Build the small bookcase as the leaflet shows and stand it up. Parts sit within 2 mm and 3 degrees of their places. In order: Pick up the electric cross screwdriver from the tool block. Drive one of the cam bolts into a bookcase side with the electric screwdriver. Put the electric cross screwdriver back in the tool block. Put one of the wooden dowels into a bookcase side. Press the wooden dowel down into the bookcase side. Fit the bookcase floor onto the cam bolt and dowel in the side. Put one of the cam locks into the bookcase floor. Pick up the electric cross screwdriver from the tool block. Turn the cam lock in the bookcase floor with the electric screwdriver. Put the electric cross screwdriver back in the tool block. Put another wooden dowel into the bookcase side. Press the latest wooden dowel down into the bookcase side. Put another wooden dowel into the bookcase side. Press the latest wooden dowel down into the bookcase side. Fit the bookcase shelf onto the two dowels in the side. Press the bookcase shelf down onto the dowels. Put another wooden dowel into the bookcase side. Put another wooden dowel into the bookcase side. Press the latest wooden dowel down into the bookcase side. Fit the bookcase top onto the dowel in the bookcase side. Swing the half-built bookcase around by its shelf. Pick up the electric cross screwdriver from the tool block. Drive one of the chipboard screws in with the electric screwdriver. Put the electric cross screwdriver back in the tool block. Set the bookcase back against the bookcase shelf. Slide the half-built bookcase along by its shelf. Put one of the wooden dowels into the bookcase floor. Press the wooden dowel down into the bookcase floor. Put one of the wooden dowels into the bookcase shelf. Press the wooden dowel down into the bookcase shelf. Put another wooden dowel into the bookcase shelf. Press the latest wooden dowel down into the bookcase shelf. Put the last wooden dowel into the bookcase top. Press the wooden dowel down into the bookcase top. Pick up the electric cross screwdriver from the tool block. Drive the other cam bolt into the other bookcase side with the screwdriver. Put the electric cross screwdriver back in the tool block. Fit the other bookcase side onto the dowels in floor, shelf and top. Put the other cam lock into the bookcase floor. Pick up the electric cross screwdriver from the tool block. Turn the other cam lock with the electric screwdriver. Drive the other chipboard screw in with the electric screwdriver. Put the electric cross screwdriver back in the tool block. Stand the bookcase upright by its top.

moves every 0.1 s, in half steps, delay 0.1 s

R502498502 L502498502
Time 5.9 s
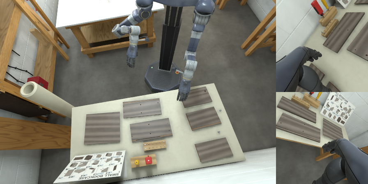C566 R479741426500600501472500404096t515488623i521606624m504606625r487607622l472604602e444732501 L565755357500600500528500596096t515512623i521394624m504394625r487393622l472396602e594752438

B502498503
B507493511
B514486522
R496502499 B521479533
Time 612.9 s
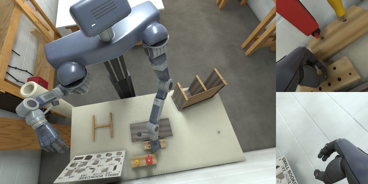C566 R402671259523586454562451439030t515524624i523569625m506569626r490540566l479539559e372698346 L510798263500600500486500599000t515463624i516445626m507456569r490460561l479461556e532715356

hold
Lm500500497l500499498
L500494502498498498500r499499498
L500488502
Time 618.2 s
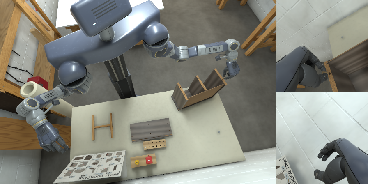C566 R402671259523586454562451439030t515524624i523569625m506569626r490540566l479539559e372698346 L643734376500600500460500592000t515463624i516445626m507455564r490457557l478459552e562698403

hold
hold
L498498500
R498500500
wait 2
L496498499
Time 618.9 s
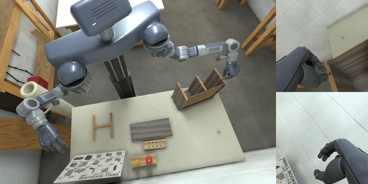C566 R402671259523586454562451439030t515524624i523569625m506569626r490540566l479539559e372698346 L643734376500600500460499592000t515463624i516445626m507455564r490457557l478459552e562698403

L496498497
hold
hold
hold
L498502500
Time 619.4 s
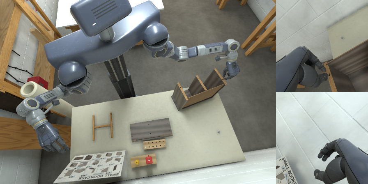C566 R402671259523586454562451439030t515524624i523569625m506569626r490540566l479539559e372698346 L643734375500600500460499592000t515463624i516445626m507455564r490457557l478459552e561698403

L498504502
L496506503
L498504502
L498504500
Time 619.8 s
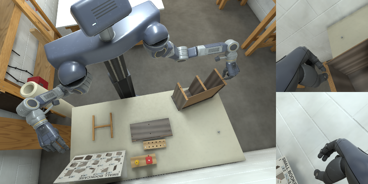C566 R402671259523586454562451439030t515524624i523569625m506569626r490540566l479539559e372698346 L643735375500600500460499592000t515463624i516445626m507455564r490457557l478459552e561699403

L498504500
L498504500
L498504500
L498504500
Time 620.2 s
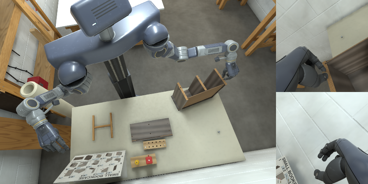C566 R402671259523586454562451439030t515524624i523569625m506569626r490540566l479539559e372698346 L643736375500600500460499592000t515463624i516445626m507455564r490457557l478459552e561699403

L498504500
hold
hold
L498502502
Lt502494498i501506498
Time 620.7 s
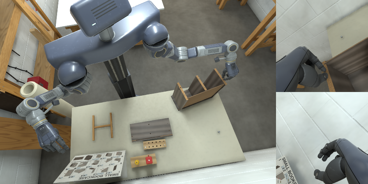C566 R402671259523586454562451439030t515524624i523569625m506569626r490540566l479539559e372698346 L643737375500600500460499592000t515462624i516446626m507455564r490457557l478459552e561699402

Lt502493498i501507498
hold
Lt500496499i501504499
Lt499500500i500500499
Lt499503500i500498500
Lt498504500i499497500
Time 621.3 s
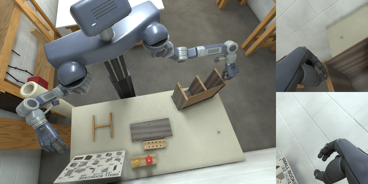C566 R402671259523586454562451439030t515524624i523569625m506569626r490540566l479539559e372698346 L642737375499600500460499592000t517461624i516445625m507455564r490457557l478459552e561699402

Lt499505500i499496500
Lt499506500i499494500m500500502r500501501l500501501
Li499494499m500501505r500502503l501502503
Li499496500m500500504r500503504l500501502
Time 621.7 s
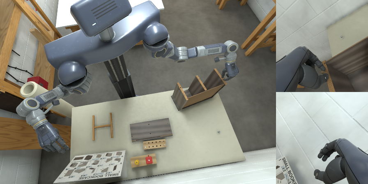C566 R402671259523586454562451439030t515524624i523569625m506569626r490540566l479539559e372698346 L643737375500600500460499592004t516467624i516440625m507455565r490458558l478459552e561699402

Li500498500m500501506r500501506l501502503
Lm499501505r500500505l500501505
hold
L498498500r500500502
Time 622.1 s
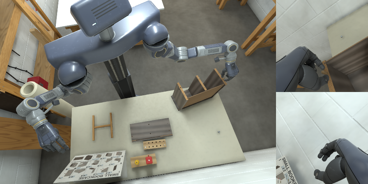C566 R402671259523586454562451439030t515524624i523569625m506569626r490540566l479539559e372698346 L643737375500600500460499592007t516468624i516437625m506457572r490460564l478461557e561699402

L498494502i500501500m500500501
L501486504m500500501r500500501l501500501
L503480506
L503480504
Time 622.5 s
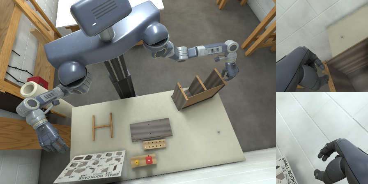C566 R402671259523586454562451439030t515524624i523569625m506569626r490540566l479539559e372698346 L643735376500600500460499592006t516469624i516438625m506457574r490460566l479461559e562698403

L500482498
L503490492
L504496485
L506498483
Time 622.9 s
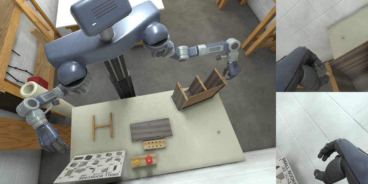C566 R402671259523586454562451439030t515524624i523569625m506569626r490540566l479539559e372698346 L644733375500600500460499592006t516469624i516438625m506457574r490460566l479461560e563697402

L504500487
hold
hold
hold
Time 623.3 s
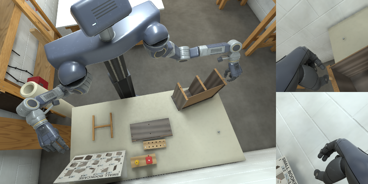C566 R402671259523586454562451439030t515524624i523569625m506569626r490540566l479539559e372698346 L645733372500600500460499592006t516469624i516438625m506457574r490460566l479461560e564697402

hold
L498502498
L498504498
L498506498
L498506500
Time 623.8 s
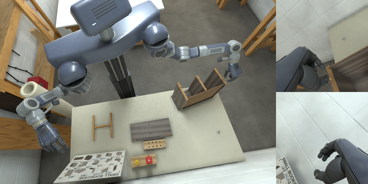C566 R402671259523586454562451439030t515524624i523569625m506569626r490540566l479539559e372698346 L645733372500600500460499592006t516469624i516438625m506457574r490460566l479461560e563697401

L498506502
L498510502t499500500
L498514500t499500501
L498520500t499501501
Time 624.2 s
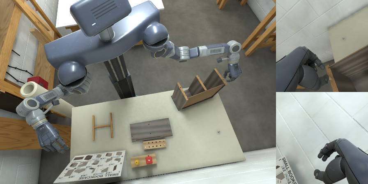C566 R402671259523586454562450439030t515524624i523569625m506569626r490540566l479539559e372698346 L645734372500600500460500592006t515468624i516438625m506457574r490460566l479461560e563698401

L498524500
L500528500
L500532500
L500536500t500502501
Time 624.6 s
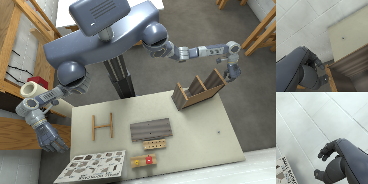C566 R401671259523586454562450439030t515524624i523569625m506569626r490540566l479539559e372698346 L645736372501600501460500592005t515468624i516438625m506457574r490460566l479461560e563698401

L500542500
L502546500t500503501
L502550500
L502552500t500504502
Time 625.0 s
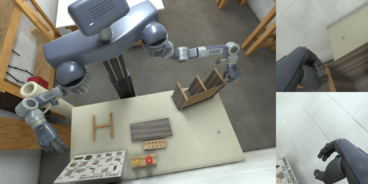C566 R400672259524586454562450439030t515524624i523569625m506569626r490540566l479539559e372698346 L645737372501600501460500591005t515467624i516438625m506457574r490460566l479461560e563698400

hold
L502548498t500505502
Lt500506502
Lt500507502
L500548498
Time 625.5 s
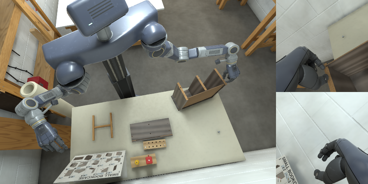C566 R400672259523585454562450439030t515524624i523569625m506569626r490540566l479539559e372698346 L645738373501600501460499591004t515467624i516438625m506457574r490460566l479461560e563698400

L500552498
L500558498t499507503
L500562498
L500564498t499508503
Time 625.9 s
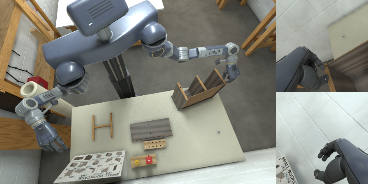C566 R400672259524585454562450439030t515524624i523569625m506569626r490540566l479539559e372698346 L645739373502600501459499591004t516467624i516438625m506457574r490460566l479461560e563698400

hold
L500562498t499509502
Lt499510502
hold
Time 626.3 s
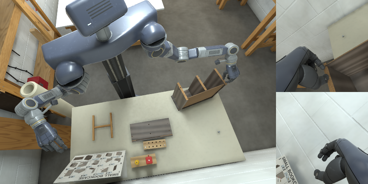C566 R400672259524585454562450439030t515524624i523569625m506569626r490540566l479539559e372698346 L645739373502600501459499591005t516467624i516438625m506457574r490460566l479461560e564698400

L500558498t498510503
L498544498t498510503
L498528498t498511503
L500512500
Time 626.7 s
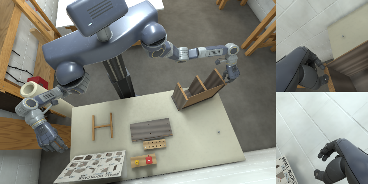C566 R401671259523586454562450439030t515524624i523569625m506569626r490540566l479539559e372698346 L645739372501600502460499592006t515468624i516438625m506457574r490460566l479461560e563698400

L500494502e493502509
L498478502e498496512
L497466504
L494472503t501494499
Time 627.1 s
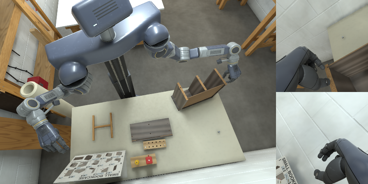C566 R403671259523586454562451439030t515524624i523569625m506569626r490540566l479539559e371698346 L645735372499600501460499592015t514478626i516438625m506457574r490460566l479461560e563698402

Lt501492498
Lt501492498
hold
hold
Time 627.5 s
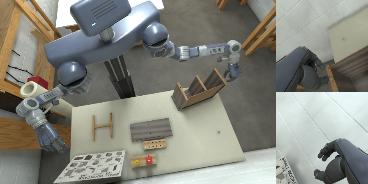C566 R402671259523586454562451439030t515524624i523569625m506569626r490540566l479539559e371698346 L645733372500600500460499592007t515469625i516438625m506457574r490460566l479461560e563697402

hold
hold
L498500500
hold
L498500500
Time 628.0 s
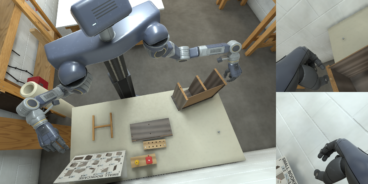C566 R402671259523586454562451439030t515524624i523569625m506569626r490540566l479539559e372698346 L645734372499600500460499592007t515469624i516438625m506457574r490460566l479461560e563697402

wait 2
Lt500501500i499498501m500500501
Lt500510502i500487503m500499510r500501505l500500501
Lt500525502i499472502m498487534r499499525l501502514
Lt500536500i502466499m497456548r496473550l499490538
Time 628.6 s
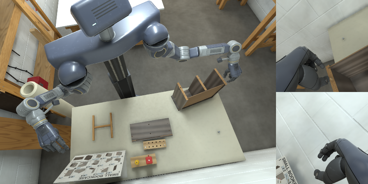C566 R402671259523586454562451439030t515524624i523569625m506569626r490540566l479539559e372698346 L645734372500600500460499592024t515479626i515424628m506456588r490462574l479462563e563697402

Lt500533497i505470496m498442538r497442549l494458546
Li506483496m500457516r499441529l491438529
Lm501476501r501464507l494449506
Lm500489500r501484498l499474494
